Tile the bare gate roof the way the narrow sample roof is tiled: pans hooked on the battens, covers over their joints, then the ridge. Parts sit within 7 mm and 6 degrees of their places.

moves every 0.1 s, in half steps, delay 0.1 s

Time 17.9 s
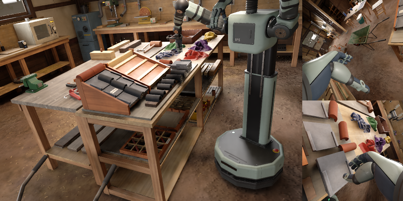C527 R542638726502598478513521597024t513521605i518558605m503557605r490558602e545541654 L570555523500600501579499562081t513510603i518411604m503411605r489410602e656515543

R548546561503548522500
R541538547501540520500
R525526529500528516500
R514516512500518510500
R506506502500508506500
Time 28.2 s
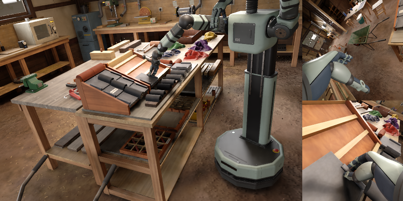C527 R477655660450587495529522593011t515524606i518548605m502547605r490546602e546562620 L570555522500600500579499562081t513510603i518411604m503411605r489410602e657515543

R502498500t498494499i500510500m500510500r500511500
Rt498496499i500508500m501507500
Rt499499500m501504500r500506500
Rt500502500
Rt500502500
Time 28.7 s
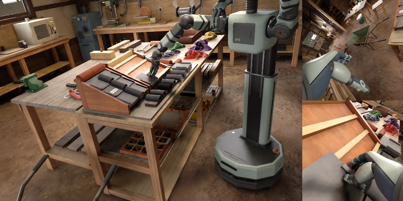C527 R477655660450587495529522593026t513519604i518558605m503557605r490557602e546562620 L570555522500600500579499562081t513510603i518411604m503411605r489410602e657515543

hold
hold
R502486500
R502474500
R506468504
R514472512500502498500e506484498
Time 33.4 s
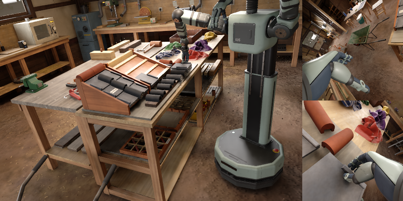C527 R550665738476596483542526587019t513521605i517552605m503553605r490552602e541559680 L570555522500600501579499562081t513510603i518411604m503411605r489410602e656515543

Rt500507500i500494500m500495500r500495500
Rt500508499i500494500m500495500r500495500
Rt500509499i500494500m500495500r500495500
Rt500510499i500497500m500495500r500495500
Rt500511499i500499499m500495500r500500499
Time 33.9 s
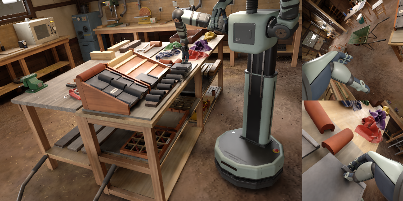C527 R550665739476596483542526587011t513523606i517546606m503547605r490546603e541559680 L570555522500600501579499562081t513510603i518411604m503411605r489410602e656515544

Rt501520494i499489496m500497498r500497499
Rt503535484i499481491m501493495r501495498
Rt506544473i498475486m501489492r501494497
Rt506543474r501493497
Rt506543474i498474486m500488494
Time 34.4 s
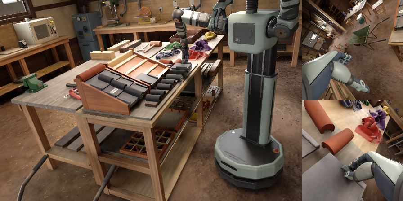C527 R550665739476596483542525587006t513525605i518544606m505545604r490545602e541559680 L570555522500600501579499562081t513510603i518411604m503411605r489410602e656515544

Rr501494497
hold
hold
R502492498
R500480498
R500460498500500504500
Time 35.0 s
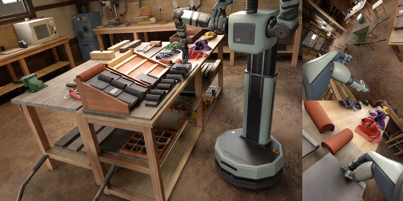C527 R550665738477596484542525587006t514525605i518544606m505545605r490544602e541559680 L570555522500600500579499562081t513510603i518411604m503411605r489410602e656515544

R498440494500498506500
R487422482500496508500e505456456
R471414469502496508500e508450438
R451422455504496508500
R440438444502496508500
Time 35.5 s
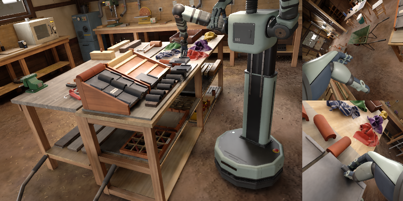C527 R546649735473595485539525589006t514526605i518544606m505545605r490544602e542549670 L570554523500600500579500562081t513510603i518411604m503411605r489410602e656515543

R430454438502498508500
R426466436504498506500
R424478432504498506500
R424488430502500506500
R422494430502502506500
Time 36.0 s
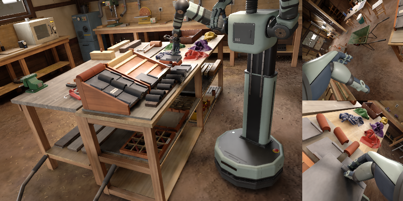C527 R527638718468594488535524590006t514526605i518544606m505545605r490544602e546542648 L570555523500600500579499562081t513510603i518411604m503411605r489410602e656515543

R422500430504502506500e504520442
R422506430504502506500
R424508430502504504500t505543475m499488493r500495498
R428510436502504504500
R440512444504504504500
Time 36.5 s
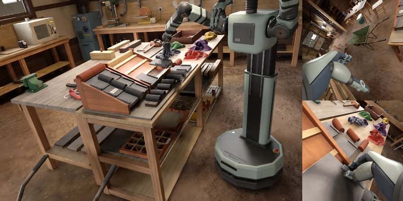C527 R504640699464593492537522590006t514526605i518544606m505545605r490544602e547546634 L570555522500600500579499562081t513510603i518411604m503411605r489410602e656515543

R457510461502504502500
R475504475500504502500
R492500490
hold
hold
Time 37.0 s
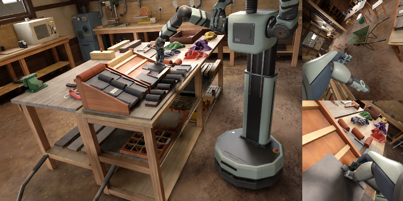C527 R493643690462593496539520590006t514526605i518544606m503545605r489544602e546551630 L570555523500600500579499562081t513510603i518411604m503411605r489410602e657515544

hold
hold
hold
R498504500504498504500
R492512502506496506500
R490522502504496504500
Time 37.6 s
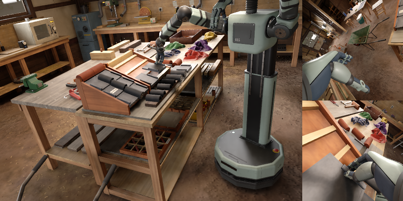C527 R493644690461592497539519590006t514526605i518544606m503545605r489544602e546552630 L570555523500600500579499562081t513510603i518411604m503411605r489410602e657515543

R492528502502498502500
R494526498500500502500
R494514494
R496506488496500502500
R496502486496498504500
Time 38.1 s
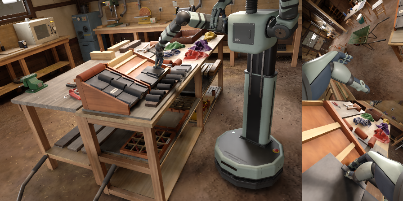C527 R490651690460592499537517591006t514526605i518544606m503545605r489544602e543558630 L570555523500600500579499562081t513510603i518411604m503411605r489410602e657515544

R500504492494496504500e498508498
R504506498492496504500e496508504
R508506498492496504500
R512502496
R512502496502498506500
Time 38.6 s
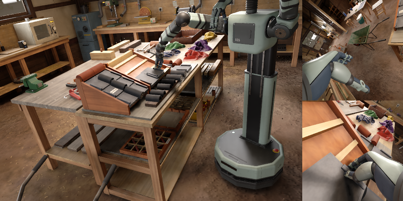C527 R489653688458591494534522591006t514526605i518544606m503545605r489544602e543559630 L570555523500600500579499562081t513510603i518411604m503411605r489410602e657515544

R508502496506498510500
R506504498506500514500
R504504498504500514500t504543475i497473485m501489494r501495498
hold
hold
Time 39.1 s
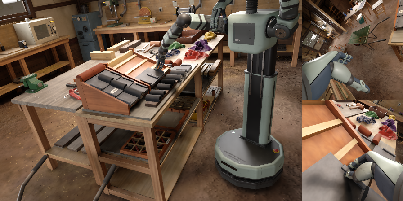C527 R490655688450587497532521592006t514526605i518544606m504545605r489544602e544561626 L570555522500600500579499562081t513510603i518411604m503411605r489410602e657515544

Rm499488493
hold
R502500500500500500500t502534485i498479490m499491495r501496499
Rt501513496i499493497m504496498r500499500
Rt501500500i500501500m505500500r500501500
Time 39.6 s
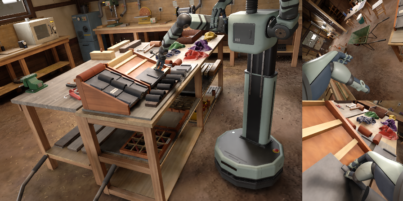C527 R490655688450586497531521593006t513525605i518544606m501545605r489543602e544561626 L570555523500600500579499562081t513510603i518411604m503411605r489410602e656515544

Rt500499500m503501500
Ri500501500m502502500r500501500
Rt500500499i500501500r500502500
Rt500498499i500503499m501504500r500504500
Rt499496499i500510500m500507500r500509500
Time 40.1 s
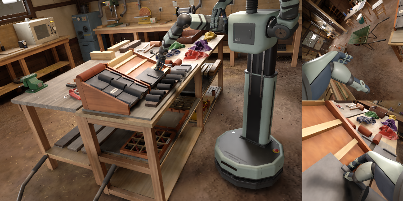C527 R490655687450586497531521593011t514523605i517547606m506547605r489545602e544561626 L570555522500600500579499562081t513510603i518411604m503411605r489410602e656515544

Rt499494499i500514498m499510500r500511500
Ri500511499r500509500
Rt499499500i500505500m498505501r500506500
Rt500503500i500500501
Rm498501500r500501500
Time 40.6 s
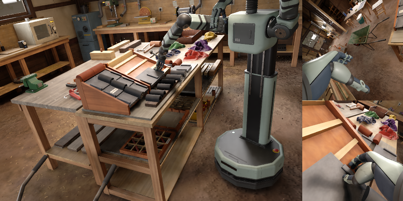C527 R490655687450586497531521593028t513518604i518559605m505557605r489558602e544561626 L570555523500600500579499562081t513510603i518411604m503411605r489410602e656515544

Rt500503500
hold
hold
R502486500
R504474500
R506470502
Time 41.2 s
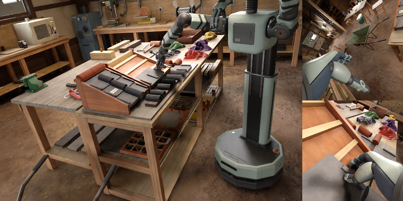C527 R490653687450586497531521593024t513521604i518558606m503558605r489558602e544561626 L570555522500600500579499562081t513510603i518411604m503411605r489410602e656515544

R512472506500502498500
R528478517498506496500
R545484531494508494500
R565492548492508492500
R578496562492508490500
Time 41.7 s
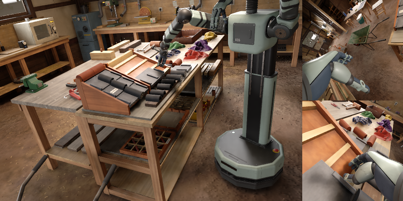C527 R497648692453588497536522591024t513521604i518558606m503558605r489558602e545554628 L570555522500600501579499562081t513510603i518411604m503411605r489410602e656515544

R586502567492506490500e489490542
R586506569492506490500e485498544
R584510568494504490500e484500554
R584512568494502490500e484502562
R582514570494502490500e484508566
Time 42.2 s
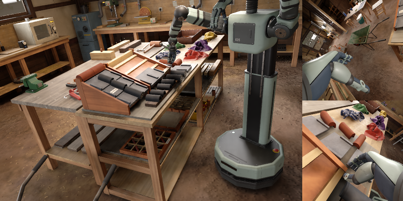C527 R519650711461592493543524587024t513521604i518558606m503558605r489558602e542551640 L570555523500600501579499562081t513510603i518411604m503411605r489410602e656515543

R582514572494500490500e486512572
R582518572494498490500e488518578
R580520572494496490500e492522582
R570520568494494490500e496524580
R562518560494494492500e500526572
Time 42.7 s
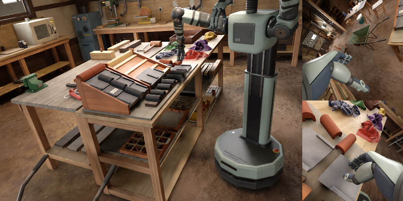C527 R541655730471595488544525586024t513521604i518558606m503558605r489558602e539555661 L570555523500600500579499562081t513510603i518411604m503411605r489410602e656515543

R545514543496494494500
R529508527498496496500
R514502512
hold
hold
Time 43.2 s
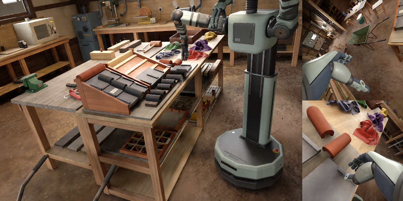C527 R549658739476596484542525587024t513521604i518558606m503558605r489558602e539559674 L570555523500600500579499562081t513510603i518411604m503411605r489410602e656515543

hold
R504510500498500498500
R504522498
R504534498
R504540498
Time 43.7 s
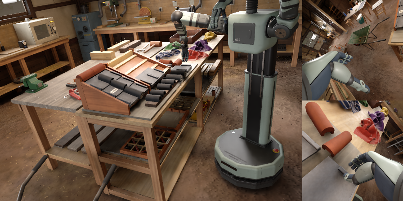C527 R549661738477596483542525587024t513521604i518558606m503558605r489558602e539561675 L570555523500600500579499562081t513510603i518411604m503411605r489410602e656515543

R504540498
R504534500
R504522500
R504514500
R502504500500500500500
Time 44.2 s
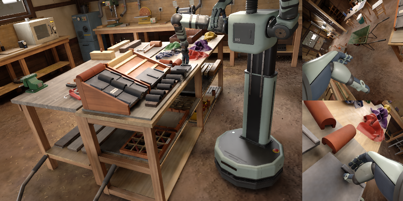C527 R550671738477596483542525587024t513521604i518558606m503558605r489558602e538566678 L570555523500600500579499562081t513510603i518411604m503411605r489410602e656515543

hold
R500502498
Rt500502500i500497499m500499500r500498500
Rt500505500i500493499m500495500r500495500
Ri500494500r500495500
Rm500495500r500495500
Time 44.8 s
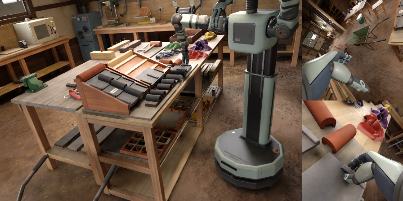C527 R550671738477596483542526587021t513521605i518554605m503555605r489555602e539567679 L570555522500600501579499562081t513510603i518411604m503411605r489410602e656515543

Rt500506500i500496500m500495500r500495500
Rt500506500i500494500m500495500r500495500
Rt500507500m500495500r500495500
Rt500508499i500495500m500495500r500495500
Rt500510499i500496500m500495500r500495500
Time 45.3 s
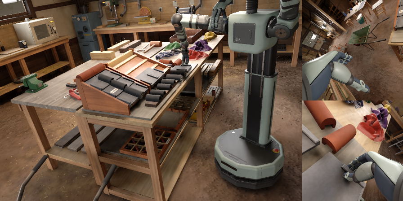C527 R550670738477596483542526587013t513523606i518548606m503548605r489548602e539567679 L570555522500600501579499562081t513510603i518411604m503411605r489410602e656515543

Rt500511499i500499500m501500500
Ri500500499m500501499r500500499
Rt500515496i500493497m500496498r501497499
Rt502529488i499483493m500490496r501495498
Rt505541477i498476488m501486494r501493497
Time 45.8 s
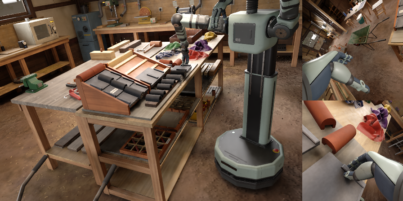C527 R550670738477596483542526587009t513525606i518546606m503547605r489546603e539566679 L570555522500600501579499562081t513510603i518411604m503411605r489410602e656515543

Rt506544474i498475486m501487493r501493497
Ri500475487m501487493
hold
hold
R500494498
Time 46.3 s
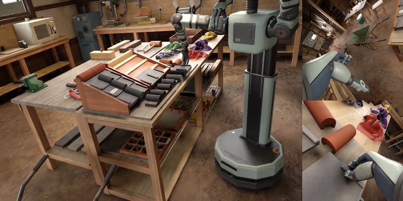C527 R550670738477596483542525587006t514526606i518544606m507545605r490544602e539567679 L570555522500600501579499562081t513510603i518411604m503411605r489410602e656515543

R500480498
R500458500502506504500
R500438496502512508500m497486492
R490416486504516512500
R477406477506516514500
